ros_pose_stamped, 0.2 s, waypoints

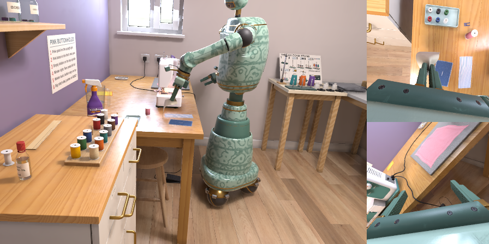R 184 -348 833, 84 -23 -49, -45 -80 -40, 110. L 492 530 915, 33 -7 -94, -22 -98 0, 7. Base. Camera 583 1945 1278, -10 -94 -33, -99 9 6
right_pose: {position: {x: 0.1838, y: -0.3481, z: 0.8334}, orientation: {x: -0.804, y: 0.313, z: -0.503, w: 0.052}}
right_gripper: {position: 0.1100}
left_pose: {position: {x: 0.4922, y: 0.5298, z: 0.9147}, orientation: {x: 0.979, y: -0.107, z: 0.172, w: 0.017}}
left_gripper: {position: 0.0074}
base: {forward: 0.0000, left: 0.0000, turn_left: 0.000}

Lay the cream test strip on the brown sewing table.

right_pose: {position: {x: 0.1837, y: -0.3482, z: 0.8334}, orientation: {x: -0.804, y: 0.313, z: -0.503, w: 0.053}}
left_pose: {position: {x: 0.4564, y: 0.5322, z: 0.8403}, orientation: {x: 0.979, y: -0.107, z: 0.172, w: 0.017}}
left_gripper: {position: 0.0078}
base: {forward: 0.0004, left: 0.0000, turn_left: -0.001}
